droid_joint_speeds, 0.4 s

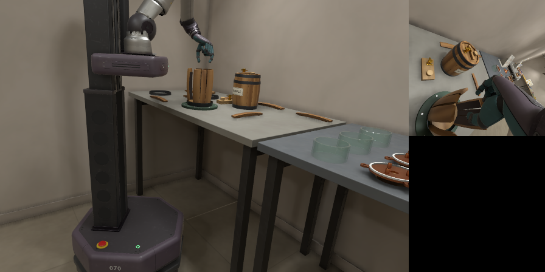R joints -36 36 45 102 117 -84 -64, 318 343 1047, -3 -25 -97, 97 -26 4, 29, tips 15 16 125, 15 77 125, 6 44 74, -10 40 66, -21 39 60. Torso joints 747. Base. Camera 331 -1135 1073, 1 96 -29, 100 1 6

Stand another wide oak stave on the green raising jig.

[0.00, 0.00, 0.00, 0.01, 0.00, 0.00, 0.00, 0.70, 0.000, 0.000, 0.000, 0.000, 0.000, 0.000, 0.000, 0.000, 0.000, 0.000, 0.000, 0.000, 0.000, 0.000, 0.000, 0.000, 0.038, -0.030, 0.216]
